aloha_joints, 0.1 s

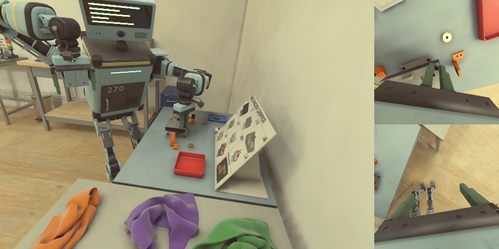R joints 11 135 35 115 133 -81 42, 407 -288 293, 0 0 -100, 0 -100 0, 110. L joints 110 30 -78 93 83 -98 74, 540 136 90, 0 0 -100, 21 -98 0, 16. Torso joints 387. Base. Camera 1234 -396 531, -70 56 -45, 60 80 7
[1.913, 0.515, -1.357, 1.615, 1.441, -1.710, 1.292, 0.14, 0.198, 2.353, 0.605, 1.999, 2.318, -1.420, 0.729, 1.00, 0.387, 0.000, 0.000, 0.000]

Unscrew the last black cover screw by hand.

[1.925, 0.518, -1.379, 1.613, 1.454, -1.694, 0.781, 0.14, 0.194, 2.353, 0.603, 2.001, 2.316, -1.416, 0.729, 1.00, 0.389, 0.000, 0.000, 0.000]
